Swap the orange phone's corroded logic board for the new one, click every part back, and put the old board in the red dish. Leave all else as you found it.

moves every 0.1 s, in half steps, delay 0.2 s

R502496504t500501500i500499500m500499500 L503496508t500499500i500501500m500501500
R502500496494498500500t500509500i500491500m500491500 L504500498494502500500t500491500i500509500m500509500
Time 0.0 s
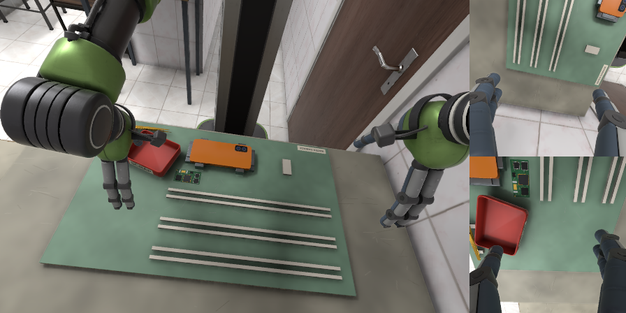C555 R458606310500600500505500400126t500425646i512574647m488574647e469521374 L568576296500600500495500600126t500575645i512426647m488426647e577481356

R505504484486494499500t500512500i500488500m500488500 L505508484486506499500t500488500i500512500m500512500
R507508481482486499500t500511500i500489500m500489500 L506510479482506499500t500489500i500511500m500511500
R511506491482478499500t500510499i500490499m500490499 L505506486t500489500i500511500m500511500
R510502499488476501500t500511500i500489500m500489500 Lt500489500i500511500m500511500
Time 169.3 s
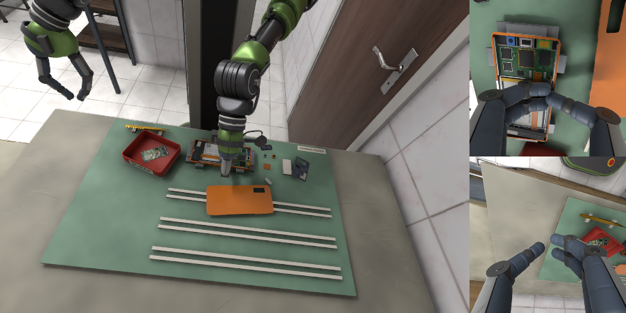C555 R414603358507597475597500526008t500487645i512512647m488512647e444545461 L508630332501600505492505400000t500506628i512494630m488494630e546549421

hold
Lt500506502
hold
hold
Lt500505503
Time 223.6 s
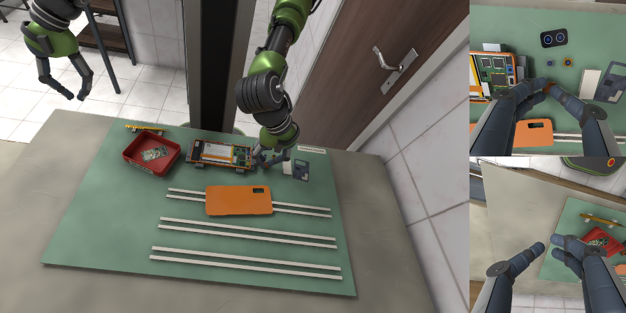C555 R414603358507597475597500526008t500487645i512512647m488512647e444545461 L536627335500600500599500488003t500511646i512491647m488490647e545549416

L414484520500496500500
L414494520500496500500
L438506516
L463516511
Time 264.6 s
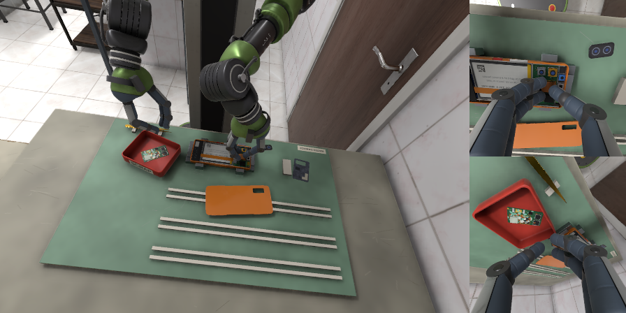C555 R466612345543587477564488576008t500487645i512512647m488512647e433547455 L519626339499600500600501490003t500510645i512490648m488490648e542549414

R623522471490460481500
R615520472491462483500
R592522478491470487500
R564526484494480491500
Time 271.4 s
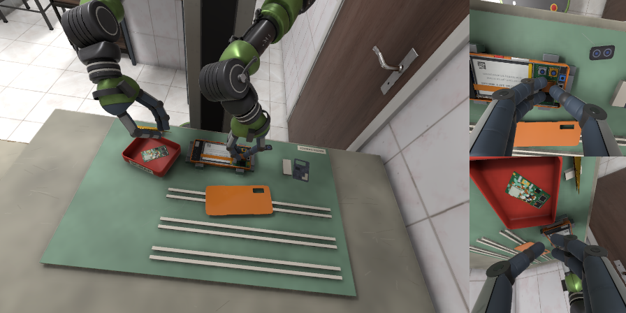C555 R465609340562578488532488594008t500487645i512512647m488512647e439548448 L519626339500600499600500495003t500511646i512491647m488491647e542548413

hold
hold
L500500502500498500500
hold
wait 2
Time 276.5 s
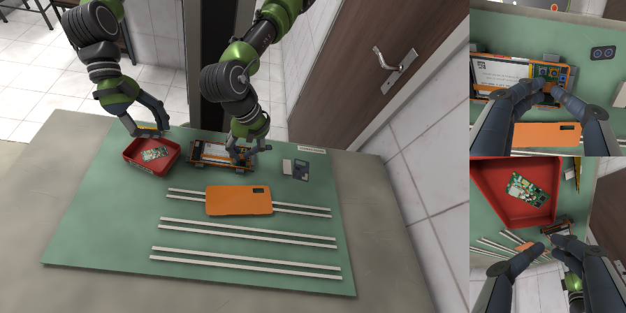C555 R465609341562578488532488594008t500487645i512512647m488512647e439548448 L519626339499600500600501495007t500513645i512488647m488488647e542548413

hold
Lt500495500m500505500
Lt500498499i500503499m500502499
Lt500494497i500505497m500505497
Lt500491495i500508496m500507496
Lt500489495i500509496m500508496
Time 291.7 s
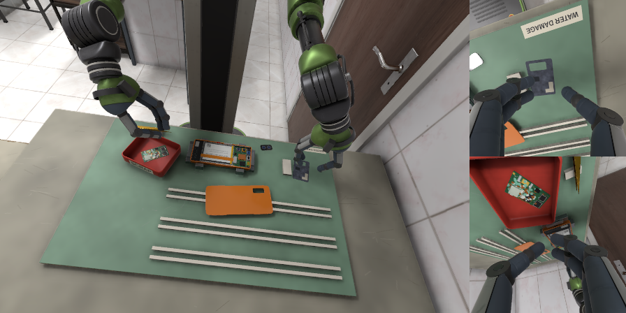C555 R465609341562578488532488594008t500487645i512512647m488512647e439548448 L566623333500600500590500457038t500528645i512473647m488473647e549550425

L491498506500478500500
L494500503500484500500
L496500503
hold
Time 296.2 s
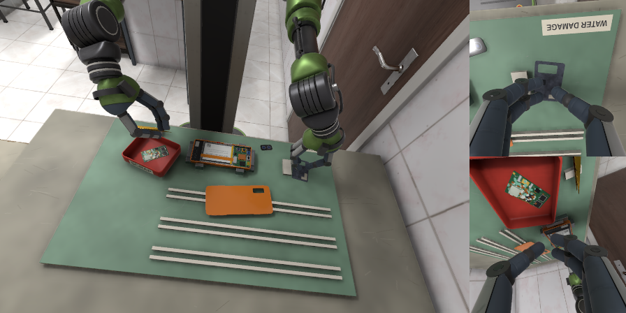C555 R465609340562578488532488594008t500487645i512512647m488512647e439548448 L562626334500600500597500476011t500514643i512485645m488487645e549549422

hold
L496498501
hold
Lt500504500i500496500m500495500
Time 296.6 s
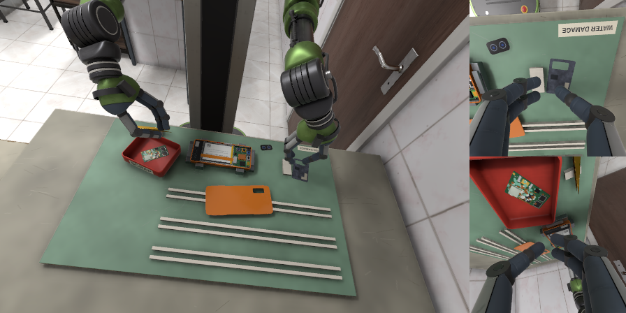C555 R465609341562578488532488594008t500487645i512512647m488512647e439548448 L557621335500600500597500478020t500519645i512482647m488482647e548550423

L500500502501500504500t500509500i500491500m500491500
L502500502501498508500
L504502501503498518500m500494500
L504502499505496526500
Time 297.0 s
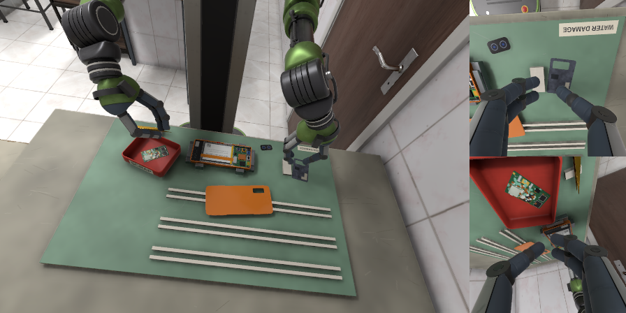C555 R465609340562578488532488594008t500487645i512512647m488512647e439548448 L557621335500600500597500478026t500522645i512479647m488479647e548550423

L504504499506494533500
L504506499507494535500
L504506501506496531500
L504506499505496526500
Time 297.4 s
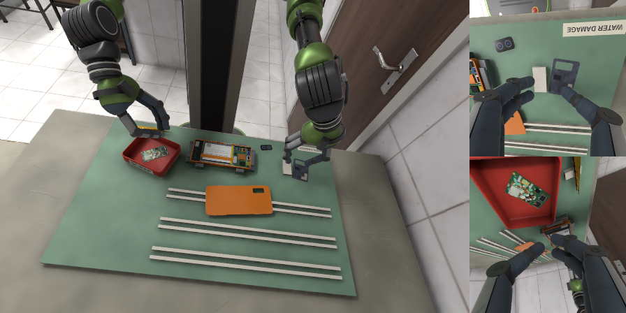C555 R465609341562578488532488594008t500487645i512512647m488512647e439548448 L557622334487599502597513480038t500528645i512473647m488473647e549549422

L504508499504498520500
L502514500503498514500
L500522502
L500526502
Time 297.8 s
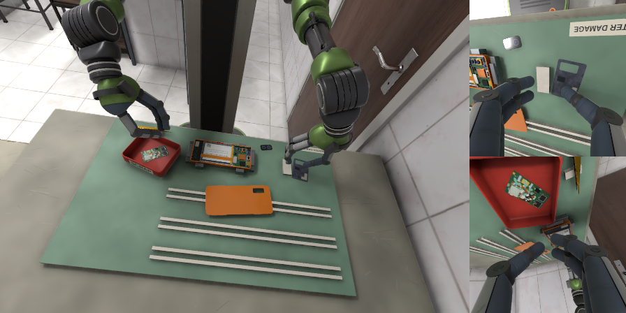C555 R465609341562578488532488594008t500487645i512512647m488512647e439548448 L557623334471596505594529483038t500528645i512473647m488473647e549549419

L500522502
L500516502
L502510502
L506508501
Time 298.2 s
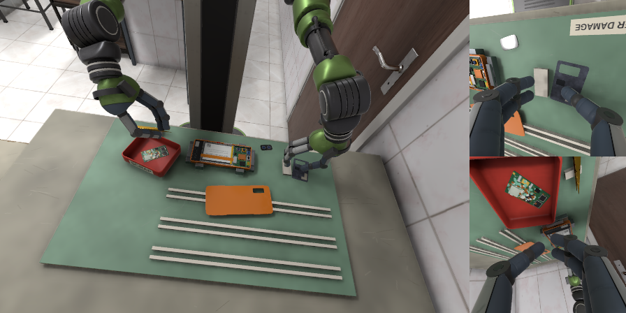C555 R465609341562578488532488594008t500487645i512512647m488512647e439548448 L558627334468595506593532483038t500528645i512473647m488473647e550549418

L512504500
L514502499
L516502499
L518500499t500503501
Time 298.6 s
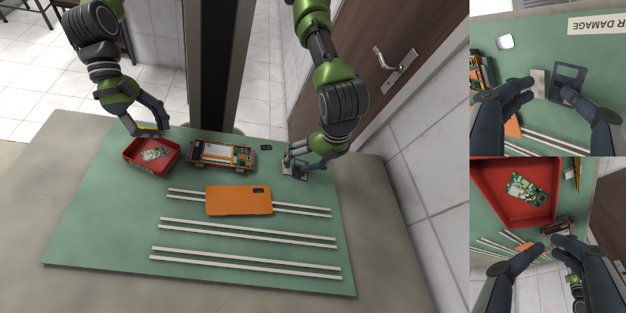C555 R465609341562578488532489594008t500487645i512512647m488512647e439548448 L558628334468595506593532483036t500526645i512473647m488473647e550549417

L516500501
L515496501t500504501
L511492502t500504501
L507488503500500498500t500504501
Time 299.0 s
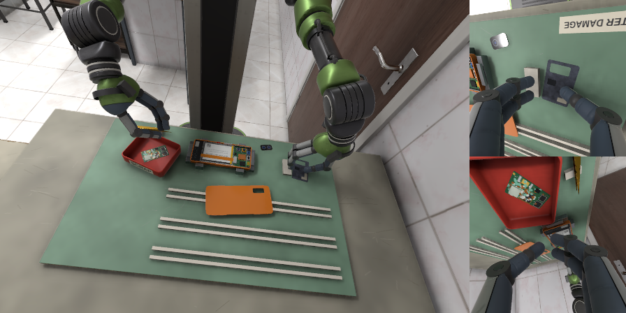C555 R465609341562578488532488594008t500487645i512512647m488512647e439548448 L561628333468595506593532483036t500526645i512473647m488473647e550549416

L507486503499502492500
L507486503497504484500t500499500
L511484502495506472500
L515482501491508465500
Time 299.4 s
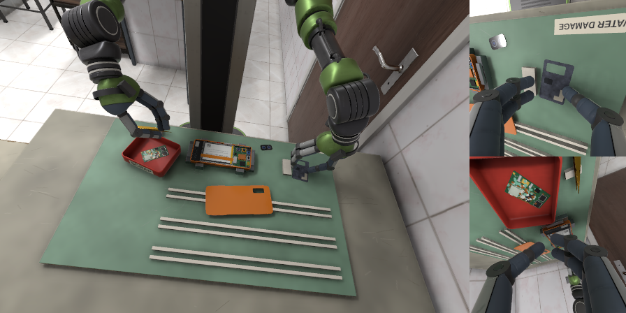C555 R465609340562578488532488594008t500487645i512512647m488512647e439548448 L563627333469595506594531483040t500530646i512473647m488473647e550549417

L515480501491508463500
L515482501491508465500
L512486500493506473500
L508490500496506480500
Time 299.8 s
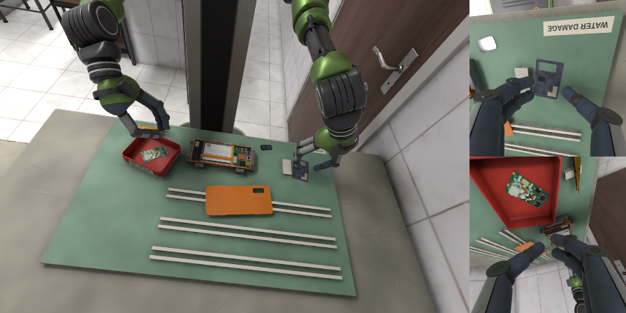C555 R465609341562578488532488594008t500487645i512512647m488512647e439548448 L565625333483599503596517479039t500529646i512473647m488473647e549549420

L504494501498504488500
hold
hold
hold
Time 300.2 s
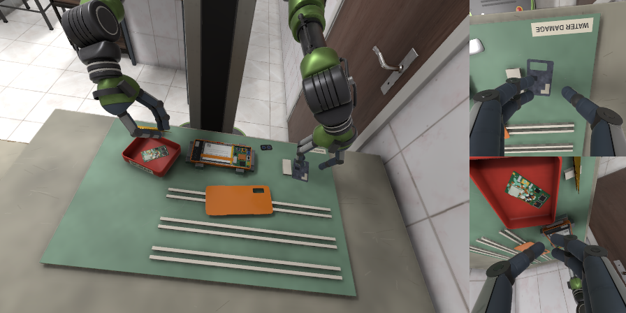C555 R465609341562578488532488594008t500487645i512512647m488512647e439548448 L567623333499600500597501475038t500529646i512473647m488473647e549549422

L500500502500496500500t500503500i500496500m500496500
L500500502500490502500t500512500i500488500m500488500
L498500502498482502500i500488500m500488500
L498500502498474502500
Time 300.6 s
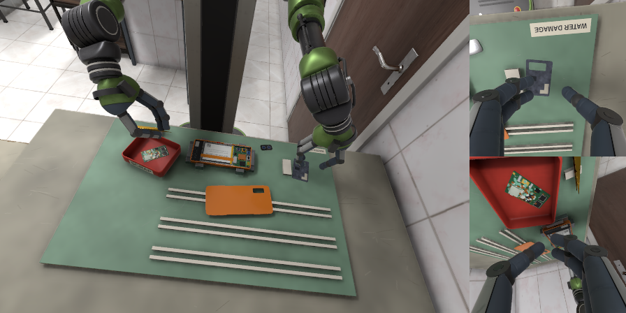C555 R465609341562578488532488594008t500487645i512512647m488512647e439548448 L567623333500600500597500476041t500530646i512471647m488471647e549549422

L496500503498468502500
L496500503498460502500
L496502503498456502500
L496502503498454502500
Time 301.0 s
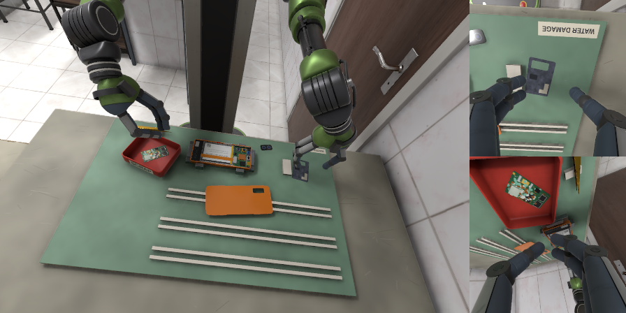C555 R465609341562578488532488594008t500487645i512512647m488512647e439548448 L567623333499600499600501490062t500540646i512461647m488461647e549549421

L497502505499454504500
L496502503499454504500
L496500503497454505500
L494502503498454502500
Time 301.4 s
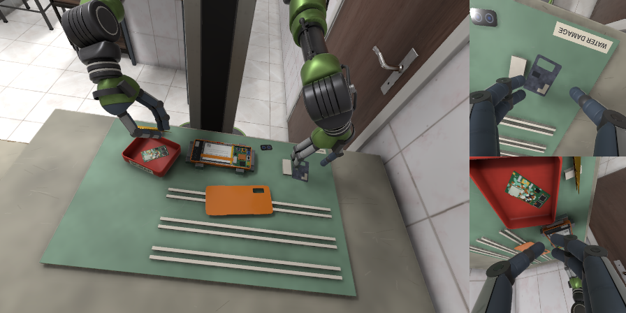C555 R465609340562578488532488594008t500487645i512512647m488512647e439548448 L566623334497600498599503516062t500540646i512461647m488461647e549549417

L496502503498454502500
L496500503498454502500
L497502505499454504500
L497502505499454504500
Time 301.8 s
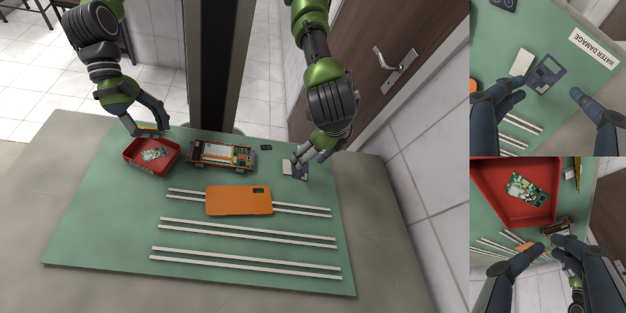C555 R465609341562578488532489594008t500487645i512512647m488512647e439548448 L565624334497600495591505541062t500540646i512461647m488461647e549549414

L496502503499454504500
L494500503497454505500
L494500503497454505500
L496502503498454502500
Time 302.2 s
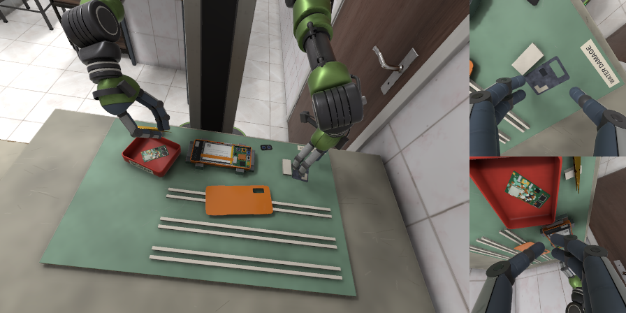C555 R465609341562578488532488594008t500487645i512512647m488512647e439548448 L565624334496600493577507564062t500540646i512461647m488461647e549548411

L496502503498454502500
L496502503498454502500
L494502503497454505500
L494502501497454505500
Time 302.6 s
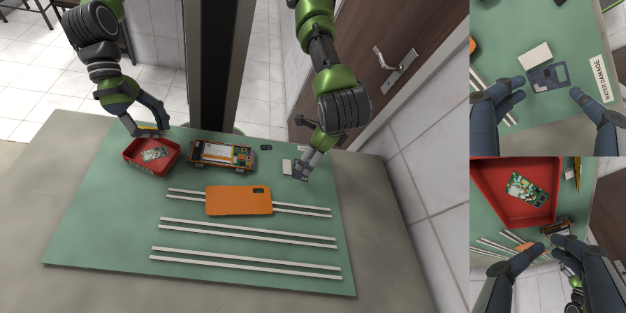C555 R465609341562578488532488594008t500487645i512512647m488512647e439548449 L564625334496600491557509581062t500540646i512461647m488461647e550548409

L494502499495458505500
L495502497495464505500
L498500500498474502500
L499498506502482502500
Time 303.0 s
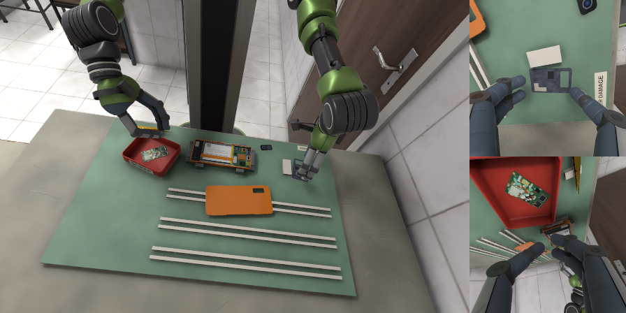C555 R465609341562578488532488594008t500487645i512512647m488512647e439548449 L563625334497599488537512592062t500540646i512461647m488461647e550548408

L501498508
L501498506502494500500
hold
hold
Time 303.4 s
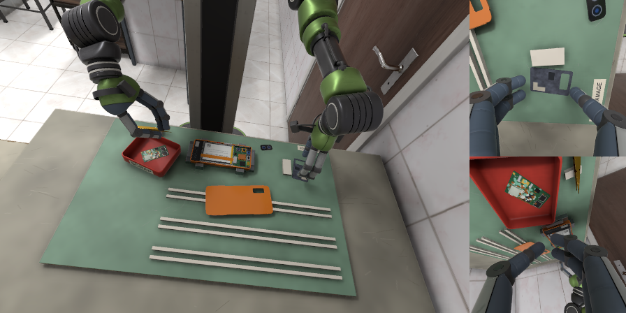C555 R465609341562578488532488594008t500487645i512512647m488512647e439548449 L563625334497599488525512596062t500540646i512461647m488461647e551548407

hold
L498504502502500500500
L498508502506500499500
L500516500510500498500
L500520498514500497500
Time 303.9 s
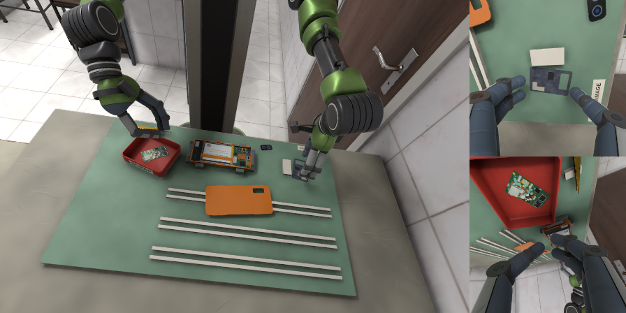C555 R465609341562578488532488594008t500487645i512512647m488512647e439548449 L563626334497599489524512596062t500540646i512461647m488461647e551548407

L500520498512502498500
L500516500510502498500
L500512500506500499500
L500510502504500499500
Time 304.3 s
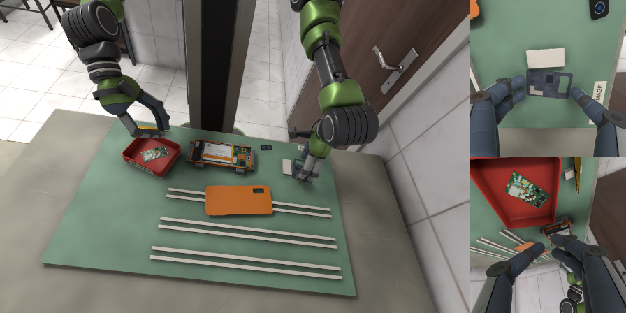C555 R465609341562578488532488594008t500487645i512512647m488512647e439548449 L563629334498600495524505597062t500540646i512461647m488461647e551546402

L500508502
hold
hold
L500504502500500500500
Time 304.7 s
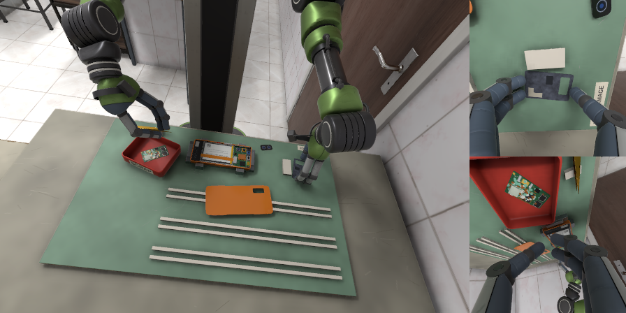C555 R465609341562578488532489594008t500487645i512512647m488512647e439548449 L563630334499600498525502597062t500540646i512461647m488461647e551546399

hold
hold
Lt500495500i500505500m500505500
hold
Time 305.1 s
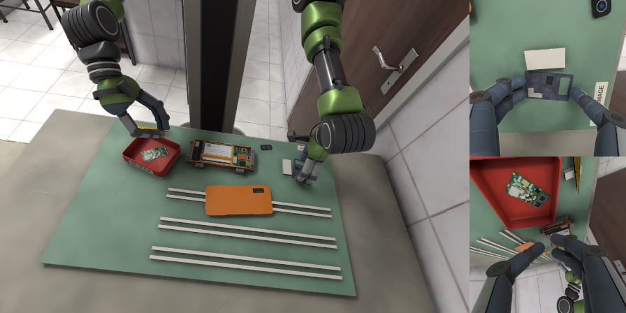C555 R465609341562578488532488594008t500487645i512512647m488512647e439548448 L563631334499600499525501597062t500540646i512461647m488461647e551545398

Li500505500m500505500
Lt500495500i500505500m500505500
Li500505500m500505500
Lt500499500i500501500m500501500
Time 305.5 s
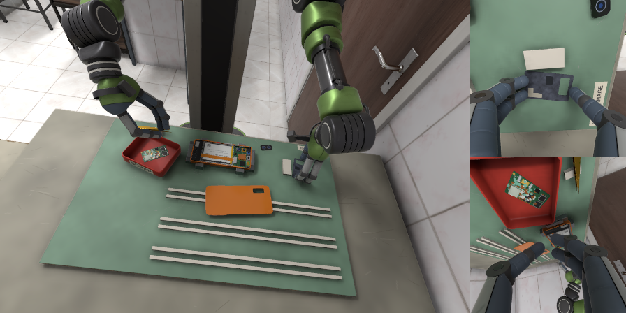C555 R465609341562578488532489594008t500487645i512512647m488512647e439548448 L563631334499600499525501597057t500539646i512465647m488464647e551545398

Lt500495499i500502499m500503499
Lt500491499i500504499m500506499
Lt500489499i500506499m500507499
Lt500489499m500506499
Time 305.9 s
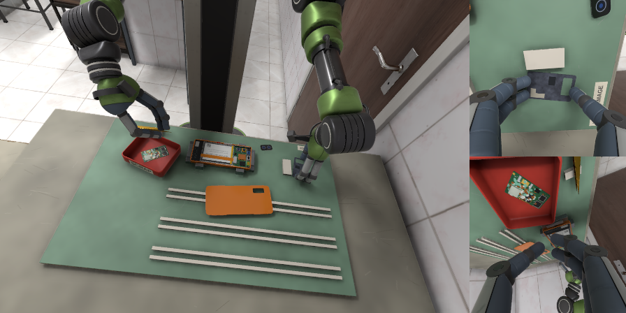C555 R465609341562578488532488594008t500487645i512512647m488512647e439548448 L563631334499600499525501597055t500539645i512469646m488467647e551545398

Li500505499
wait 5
L500500500
L500498498
L504496499
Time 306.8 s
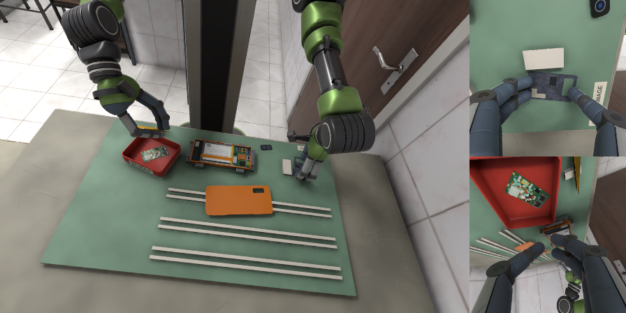C555 R465609341562578488532489594008t500487645i512512647m488512647e439548448 L563631334499600499525501597051t500538645i512470646m488470646e551545398

L510494498
L518494499
L524496499
L526500499
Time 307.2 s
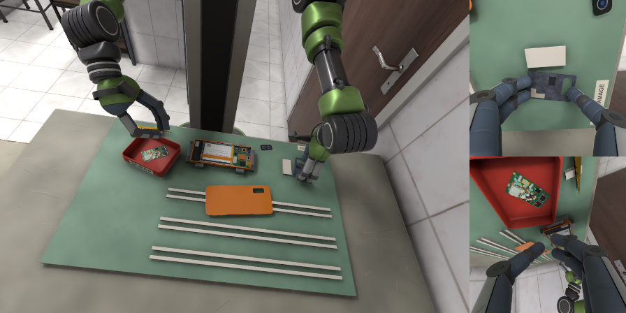C555 R465609340562578488532488594008t500487645i512512647m488512647e439548448 L564630334499600499525502597051t500536645i512469646m488469646e552546399

L520502498
L512502498
hold
L502500502
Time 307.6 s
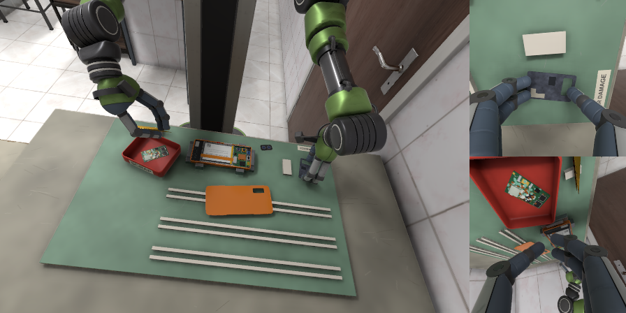C555 R465609341562578488532489594008t500487645i512512647m488512647e439548449 L568630333499600498525502597051t500536645i512469646m488468646e553545398

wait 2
Lt500493499i500505499m500504499
Lt500497500i500500499m500499500
Lt500503500i500494500m500494500
Lt500505500i500493500m500493500
Lt500506500i500493500m500493500
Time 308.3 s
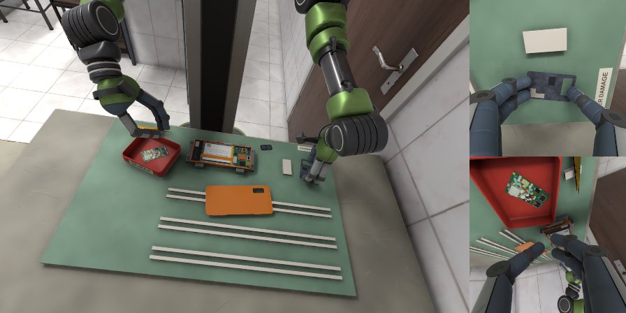C555 R465609341562578488532489594008t500487645i512512647m488512647e439548449 L568630333499600498525502597051t500536645i512468646m488468646e553545397

Lt500505500i500496500
Lt500504500m500498500
hold
hold
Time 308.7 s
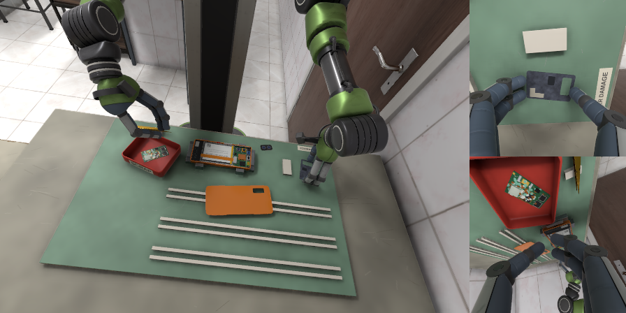C555 R465609340562578488532488594008t500487645i512512647m488512647e439548449 L568631333499600498525502597063t500541645i512461646m488461646e553545397

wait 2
L500494502498500500500t500500501
L500492502496502501500
L500490502496504501500t500498500
L500490502496510501500
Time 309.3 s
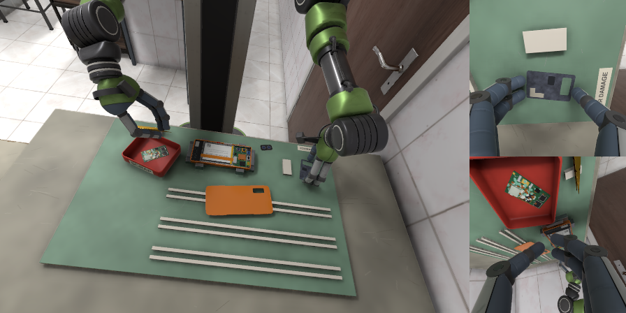C555 R465609340562578488532488594008t500487645i512512647m488512647e439548449 L568630333499600498525502597065t500543646i512461646m488461646e553545397

L499490504496516501500
L499488504496522501500
L499488504496526501500
L500488502496524501500
